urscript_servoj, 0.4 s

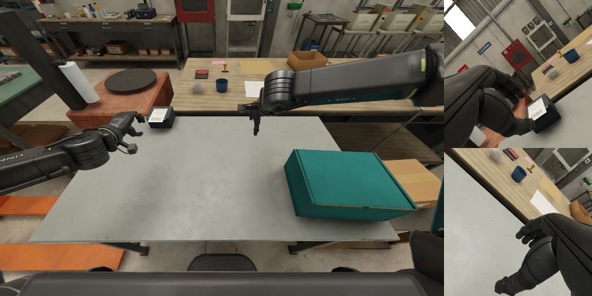R joints 122 37 -121 115 -110 62 -95, 528 -108 232, 0 0 -100, 100 0 0, 66, tips 12 0 105, 18 78 105, 3 79 105, -10 79 102, -23 80 90. L joints 107 82 -121 132 5 -46 92, 527 294 221, 57 -5 -82, -82 0 -57, 31, tips 13 -17 105, 20 -61 105, 5 -60 106, -8 -34 55, -18 -32 50. Torso joints 761. Base. Head 0 50. Camera 132 5 577, 64 0 -77, 0 -100 0
servoj([2.1285, 0.6371, -2.1106, 2.0117, -1.9219, 1.0782, -1.6547]) # right
rq_move(45) # right
set_thumb([0.012, 0.000, 0.105]) # right
set_index([0.018, 0.078, 0.105]) # right
set_middle([0.003, 0.079, 0.105]) # right
set_ring([-0.010, 0.079, 0.102]) # right
set_little([-0.023, 0.080, 0.090]) # right
servoj([1.8642, 1.4319, -2.1099, 2.3017, 0.0913, -0.8070, 1.6107]) # left
rq_move(158) # left
set_thumb([0.013, -0.017, 0.105]) # left
set_index([0.020, -0.061, 0.105]) # left
set_middle([0.005, -0.060, 0.106]) # left
set_ring([-0.008, -0.034, 0.055]) # left
set_little([-0.018, -0.032, 0.050]) # left
set_torso([0.761])
set_base([0.000, 0.000, 0.0000])
set_head([0.0010, 0.8710])

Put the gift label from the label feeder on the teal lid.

servoj([2.1307, 0.6446, -2.1118, 2.0180, -1.9242, 1.0771, -1.6547]) # right
rq_move(46) # right
set_thumb([0.013, 0.000, 0.105]) # right
set_middle([0.004, 0.079, 0.105]) # right
servoj([1.8654, 1.4302, -2.1092, 2.3082, 0.0921, -0.8152, 1.6099]) # left
rq_move(157) # left
set_base([0.024, 0.047, -0.0017])
set_head([0.0034, 0.8720])
